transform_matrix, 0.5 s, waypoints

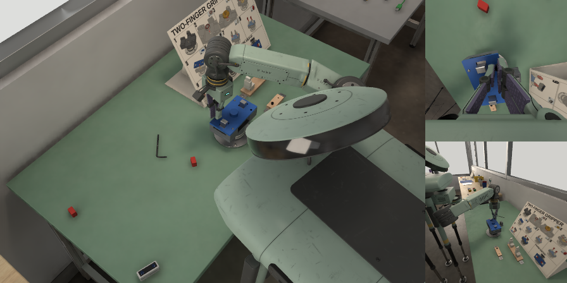R 559 -135 130, 0 0 -100, 100 -1 0, 4. Base. Camera -106 454 1173, 45 -39 -80, -65 -76 0
matrix: 0.012 1.000 0.001 0.559 1.000 -0.012 0.004 -0.135 0.004 0.001 -1.000 0.130; gripper: 0.004
base: 0.000 0.000 0.000

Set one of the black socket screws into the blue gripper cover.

matrix: 0.012 1.000 0.001 0.559 1.000 -0.012 0.003 -0.135 0.003 0.001 -1.000 0.122; gripper: 0.000
